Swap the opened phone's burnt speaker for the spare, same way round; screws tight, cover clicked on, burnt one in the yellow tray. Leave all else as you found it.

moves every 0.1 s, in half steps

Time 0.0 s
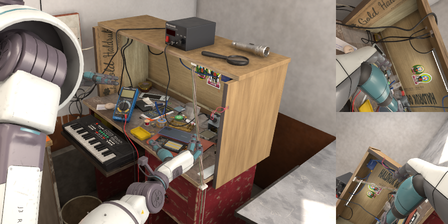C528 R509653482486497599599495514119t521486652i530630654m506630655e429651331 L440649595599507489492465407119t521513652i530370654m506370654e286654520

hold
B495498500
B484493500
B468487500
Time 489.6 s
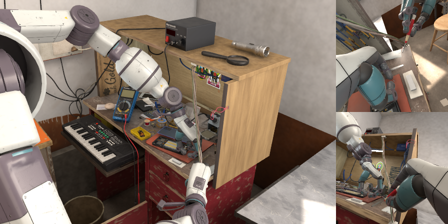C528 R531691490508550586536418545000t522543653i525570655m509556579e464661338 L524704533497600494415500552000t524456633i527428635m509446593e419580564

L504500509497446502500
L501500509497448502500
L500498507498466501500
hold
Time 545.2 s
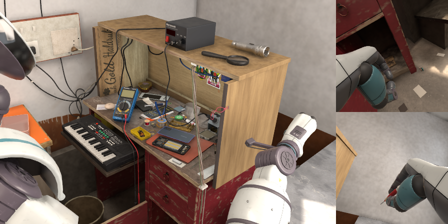C528 R615640482549552570552418524000t521543653i524570655m509556579e524676344 L469820489518598499424513436000t524455633i527428635m509445593e336722465

Re518522498 L502544499e502546477
Re519520500 L501544502e502546477
Re519520500 L500542500e502546477
Re519520500 L500540500e500544478
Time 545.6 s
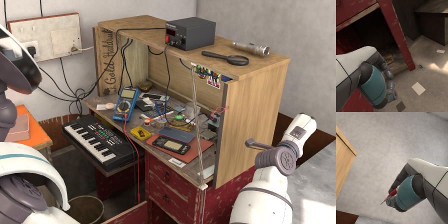C528 R615641482549552570552418524000t521543653i524570655m509556579e527681344 L469829489518598499424513436000t524455633i527428635m509445593e336731461

R500500500e518520502 L500538500e500544478
Re518520502 L501538502e500544481
R500502500e518520502 L501534502e498544482
Re517518501 L500532500e500538481
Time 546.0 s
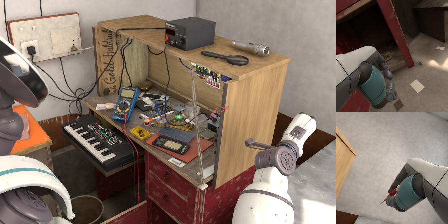C528 R615641482549552570552418524000t521543653i524570655m509556579e531685344 L469838489518598499424513436000t524455633i527428635m509445593e336740458

R500502500e513514501 L500528500e501532480
Re511512502 L500524500e502526482
Re509512503 L500522500502500499500e502524482
R500502500e508510502 L500520500e502520482
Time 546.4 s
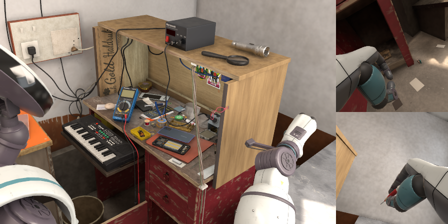C528 R615641482549552570552418524000t521543653i524570655m509556579e534688345 L469843489518598499424513436000t524455633i527428635m509445593e336746454

Re506508501 L502516499e504518481
R500502500 L501512502e505514482
L501508502e505510482
Le505506485
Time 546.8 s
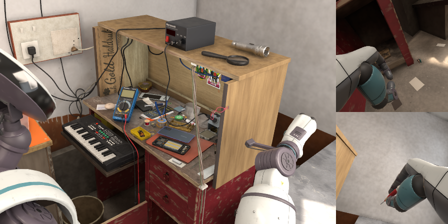C528 R615641482549552570552418524000t521543653i524570655m509556579e535689345 L469845489518598500424514436000t524455633i527428635m509445593e337749451

hold
hold
hold
hold
R500500500 L499506498
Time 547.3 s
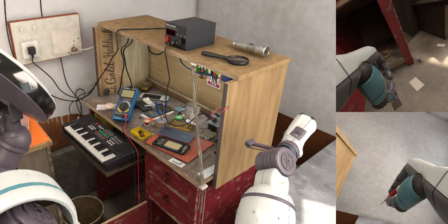C528 R615641482549552570552418524000t521543653i524570655m509556579e535689345 L470845489518598500424514436000t524455633i527428635m509445593e337749450

Re506504501 L499514498e501510497
R500498500e509508503 L499520498e499518498
Re512512504 L497524499e497524499
Re514512503 L500526500e499526498
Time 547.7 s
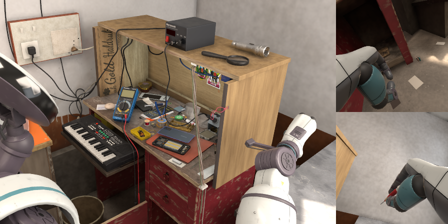C528 R615641482549552570552418524000t521543653i524570655m509556579e536691345 L469850489518598500424514436000t524455633i527428635m509445593e337752449

Re515514505 L500532500e500532500
Re518518505 L500536500e500536500
R500498500e519520507 L498538501e498540501
Re520522509 L499542498e499542498
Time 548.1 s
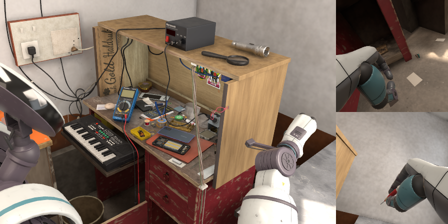C528 R615641482549552570552418524000t521543653i524570655m509556579e539694346 L469857489518598500424514436000t524455633i527428635m509445593e337759449

Re520522509 L499544498e500544500
Re520522509 L499546498e502544499
Re520522509 L500546500e502544499
Re521524510 L500548500e502546499
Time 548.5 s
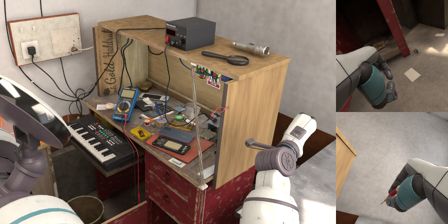C528 R615640482549552570552418524000t521543653i524570655m509556579e543699348 L469865489518598500424514436000t524455633i527428635m509445593e338768449

Re522524512 L501546502e502548499
R500500500e522526512 L501546502e500548500
Re522524512 L501542502e498548501
R500500500e521524515 L500542500e497546502
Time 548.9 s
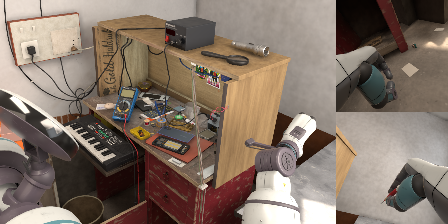C528 R615641482549552570552418524000t521543653i524570655m509556579e548704350 L469875489518598500424514436000t524455633i527428635m509445593e337778449

Re521524515 L501538502e497546502
Re519522514 L501534502e498542501
R502502499e517518511 L501530502e498536501
Re513514508 L501524502e500528500
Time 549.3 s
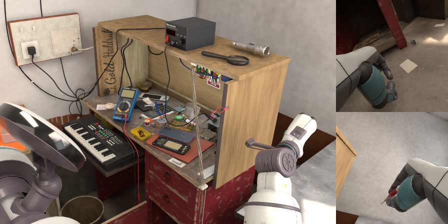C528 R615641482549552570552418524000t521543653i524570655m509556579e552709352 L469883489518598500424514436000t524455633i527428635m509445593e337786450

R500502500e510512508 L501520502e500522500
Re507510507 L500516500e500516500
L502512499e502510499
R500502500 Le502506499
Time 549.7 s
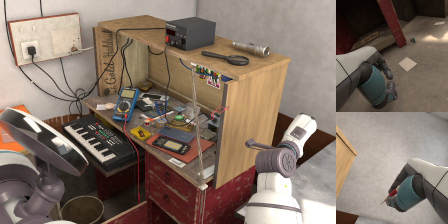C528 R615641482549552570552418524000t521543653i524570655m509556579e553711354 L470885489518598500424514436000t524455633i527428635m509445593e337790450

hold
hold
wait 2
Le494498530
L500500500e489494560
